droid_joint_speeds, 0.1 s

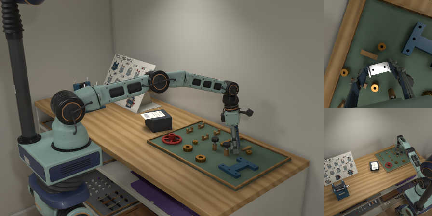R joints 11 78 -16 31 10 64 37, 738 -221 31, 11 -14 -98, -81 -59 0, 67. Torso joints 419. Base. Camera -523 -1227 830, 59 72 -36, 77 -63 -1

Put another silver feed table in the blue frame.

[-0.01, -0.09, 0.00, 0.06, 0.00, 0.03, -0.01, 0.58, 0.001, 0.000, 0.000, 0.00]
